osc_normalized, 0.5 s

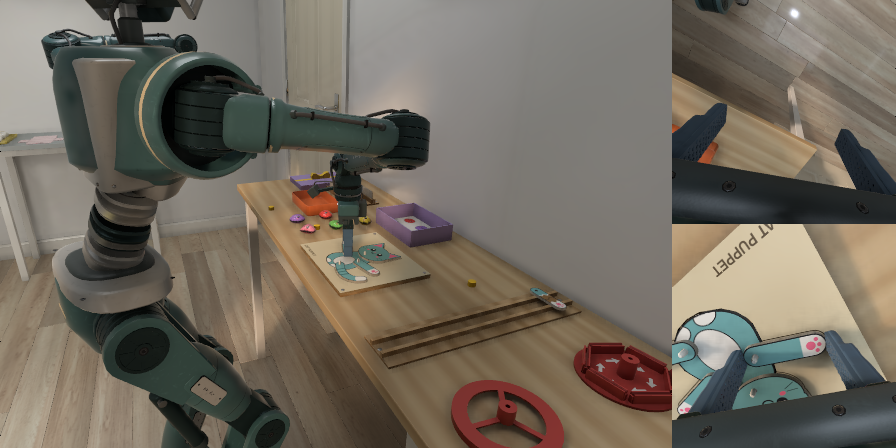R 441 -99 18, 0 -1 -100, 63 78 -1, 80. L 309 460 267, 0 0 -100, 0 100 0, 110. Base. Camera -223 -841 469, 60 71 -37, 77 -64 1

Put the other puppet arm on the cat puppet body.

[0.001, 0.000, 0.014, 0.000, 0.000, 0.000, -0.63, 0.000, 0.000, 0.000, 0.000, 0.000, 0.000, -1.00, 0.000, 0.000, 0.000]
